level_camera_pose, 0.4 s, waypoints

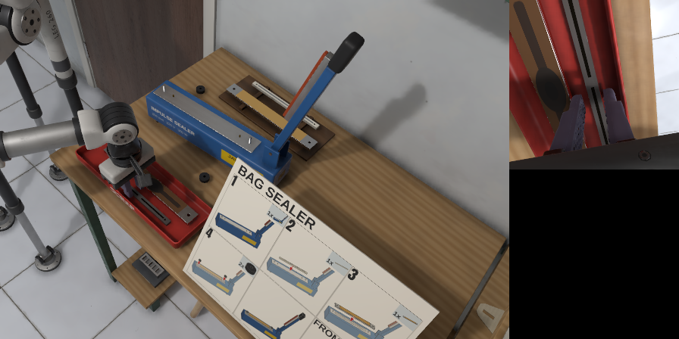R -198 893 581, 1 100 0, -66 1 -75, 22. Base. Camera 1725, 7 81 59, 100 -9 0
R450723395501600500434501425022 B500500500

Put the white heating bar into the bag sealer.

R460710406501600500434501425034
